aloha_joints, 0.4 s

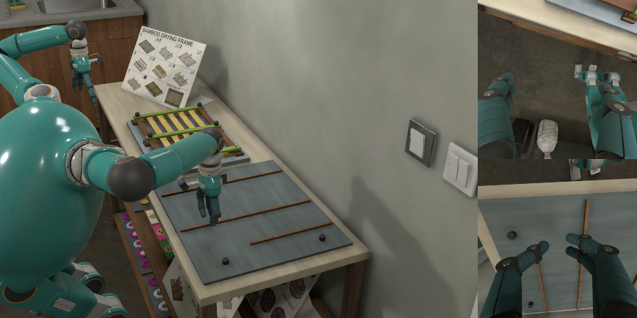R joints 101 131 -71 136 112 -78 -48, 313 -397 93, 1 5 -100, 22 97 5, 25, tips 0 -22 146, 12 21 147, -12 21 146. L joints 124 130 -69 131 -60 104 -56, 290 404 190, 0 0 -100, 0 -100 0, 126, tips 0 75 145, 12 -74 147, -12 -74 147. Torso joints 354. Base. Camera -344 -1458 958, 51 71 -48, 82 -58 0
[2.173, 2.268, -1.200, 2.295, -1.043, 1.812, -0.978, 1.00, 0.000, 0.075, 0.145, 0.012, -0.074, 0.147, -0.012, -0.074, 0.147, 1.767, 2.284, -1.241, 2.371, 1.961, -1.362, -0.831, 0.20, 0.000, -0.022, 0.146, 0.012, 0.021, 0.147, -0.012, 0.021, 0.146, 0.354, 0.000, 0.000, 0.000]

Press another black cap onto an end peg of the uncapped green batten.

[2.172, 2.266, -1.199, 2.295, -1.044, 1.812, -0.977, 1.00, 0.000, 0.075, 0.145, 0.012, -0.074, 0.147, -0.012, -0.074, 0.147, 1.750, 2.421, -1.424, 2.195, 1.939, -1.314, -1.192, 0.21, 0.000, -0.022, 0.146, 0.012, 0.021, 0.146, -0.012, 0.021, 0.146, 0.354, 0.000, 0.000, 0.000]
